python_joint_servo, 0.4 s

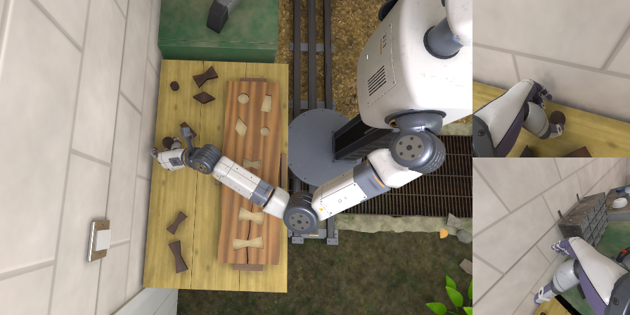R joints 56 46 -28 138 21 -110 126, 537 -251 1279, 82 36 -45, 40 -92 0, 96, tips 15 -12 123, 21 106 124, 4 106 125, -13 107 122, -28 104 102. L joints 44 28 -49 74 25 -42 86, 739 151 913, 34 -58 -75, -86 -50 0, 40, tips 15 -9 124, 15 -84 125, 6 -44 75, -10 -40 66, -22 -39 60. Torso joints 763. Base. Camera 492 375 1974, 0 -17 -98, -100 -3 1
right.servo_j([0.982, 0.809, -0.497, 2.407, 0.372, -1.928, 2.204])
right.gripper.move(0.096)
right.move_thumb(0.015, -0.012, 0.123)
right.move_index(0.021, 0.106, 0.124)
right.move_middle(0.004, 0.106, 0.125)
right.move_ring(-0.013, 0.107, 0.122)
right.move_little(-0.028, 0.104, 0.102)
left.servo_j([0.775, 0.489, -0.854, 1.292, 0.433, -0.735, 1.500])
left.gripper.move(0.040)
left.move_thumb(0.015, -0.009, 0.124)
left.move_index(0.015, -0.084, 0.125)
left.move_middle(0.006, -0.044, 0.075)
left.move_ring(-0.010, -0.040, 0.066)
left.move_little(-0.022, -0.039, 0.060)
torso.move(0.763)
base.move(0.000, 0.000, 0.000)

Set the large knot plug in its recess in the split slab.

right.servo_j([0.980, 0.810, -0.496, 2.406, 0.373, -1.926, 2.204])
left.servo_j([0.756, 0.455, -0.854, 1.262, 0.391, -0.711, 1.515])
left.move_middle(0.006, -0.044, 0.074)
left.move_little(-0.021, -0.039, 0.060)
